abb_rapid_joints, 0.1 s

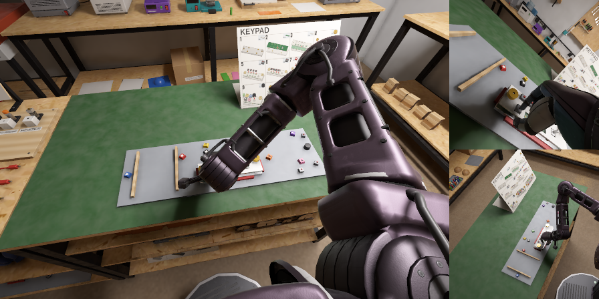R joints 99 34 -133 134 34 -81 133, 412 -121 54, 3 0 -100, 96 -30 3, 8, tips 13 24 104, 13 53 104, 6 36 61, -8 34 55, -18 33 49. Torso joints 723. Base. Head -24 52. Camera 117 -31 557, 57 -25 -78, -40 -92 0
MoveAbsJ [99.2,34.4,-133.3,134.1,34.2,-81.4,132.6], vmax, fine, tool0;
g_MoveTo 8.0;
Set_thumb [12.7,23.8,104.2];
Set_index [13.0,52.7,104.1];
Set_middle [5.5,36.1,61.4];
Set_ring [-8.0,33.7,54.9];
Set_little [-18.0,33.2,49.2];
Set_torso [722.5];
Set_base [0.0,0.0,0.0];
Set_head [-23.6,51.6];

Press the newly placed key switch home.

MoveAbsJ [98.4,34.3,-133.6,133.2,34.7,-80.2,132.2], vmax, fine, tool0;
g_MoveTo 12.1;
Set_thumb [12.7,21.8,104.2];
Set_index [11.9,59.7,106.2];
Set_middle [5.5,36.3,62.1];
Set_ring [-8.1,34.2,55.2];
Set_little [-17.4,33.2,49.5];
Set_torso [721.4];
Set_head [-23.5,51.6];
